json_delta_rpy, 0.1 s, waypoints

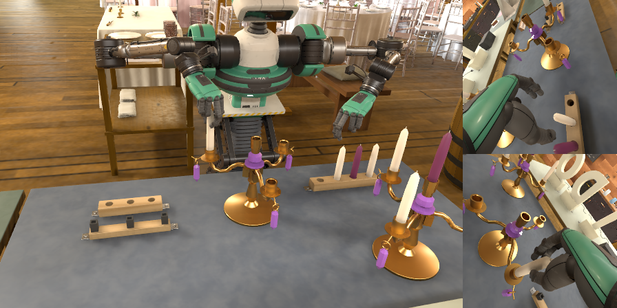R 432 -233 280, 3 1 -100, 85 53 3, 16, tips 15 29 124, 25 59 126, 5 62 125, -10 43 56, -22 42 51. L 422 209 210, -1 1 -100, -44 90 1, 68, tips 15 -4 125, 24 -85 126, 6 -89 125, -10 -40 66, -21 -39 60. Base. Camera 1386 -409 716, -85 21 -49, 22 97 4

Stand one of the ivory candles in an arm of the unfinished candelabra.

{"right": {"position": {"x": 0.6, "y": 0.0, "z": 11.9}, "rotation": {"roll": 0.5, "pitch": 0.3, "yaw": 0.1}, "grip": 0.21, "thumb": {"thumb_x": 0.0, "thumb_y": -2.9, "thumb_z": 0.0}, "index": {"index_x": 0.1, "index_y": 4.0, "index_z": 0.0}, "middle": {"middle_x": 0.0, "middle_y": 3.3, "middle_z": -0.1}, "ring": {"ring_x": -0.2, "ring_y": -0.6, "ring_z": -0.2}, "little": {"little_x": 0.3, "little_y": 0.1, "little_z": 0.0}}, "left": {"position": {"x": 0.4, "y": 0.5, "z": -9.8}, "rotation": {"roll": 0.0, "pitch": 0.1, "yaw": 1.7}, "grip": 0.57, "thumb": {"thumb_x": 0.0, "thumb_y": -8.2, "thumb_z": 0.0}, "index": {"index_x": -0.1, "index_y": 7.1, "index_z": 0.0}, "middle": {"middle_x": 0.0, "middle_y": 8.3, "middle_z": 0.0}, "ring": {"ring_x": 0.0, "ring_y": -0.1, "ring_z": 0.0}, "little": {"little_x": 0.3, "little_y": 0.2, "little_z": -0.1}}}
